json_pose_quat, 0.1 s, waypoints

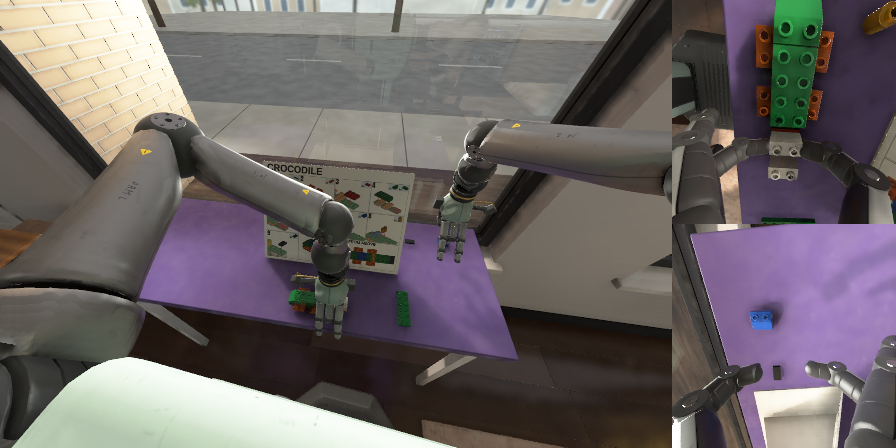R 637 -203 86, 0 0 -100, -100 -6 0, 43, tips 0 -31 129, 23 103 129, 0 29 130, -23 103 129. L 378 79 18, 1 -1 -100, 100 7 1, 26, tips 0 24 128, 23 -80 145, 0 -20 129, -23 -79 144. Base. Camera 133 17 609, 66 15 -74, 21 -98 0
{"right": {"position": [0.637, -0.203, 0.086], "rotation": [0.001, -0.728, 0.685, 0.001], "gripper": 0.043, "thumb": [0.000, -0.031, 0.129], "index": [0.023, 0.103, 0.129], "middle": [0.000, 0.029, 0.130], "ring": [-0.023, 0.103, 0.129]}, "left": {"position": [0.378, 0.079, 0.018], "rotation": [0.005, 0.683, 0.730, 0.000], "gripper": 0.026, "thumb": [0.000, 0.024, 0.128], "index": [0.023, -0.080, 0.145], "middle": [0.000, -0.020, 0.129], "ring": [-0.023, -0.079, 0.144]}, "base": [0.000, 0.000, 0.000]}

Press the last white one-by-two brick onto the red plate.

{"right": {"position": [0.637, -0.203, 0.087], "rotation": [-0.005, -0.728, 0.685, 0.001], "thumb": [0.000, -0.032, 0.129], "index": [0.023, 0.102, 0.129], "middle": [0.000, 0.030, 0.131]}, "left": {"position": [0.378, 0.079, 0.020], "rotation": [0.006, 0.687, 0.727, 0.000], "gripper": 0.030, "thumb": [0.000, 0.027, 0.128], "middle": [0.000, -0.022, 0.130], "ring": [-0.023, -0.080, 0.144]}}
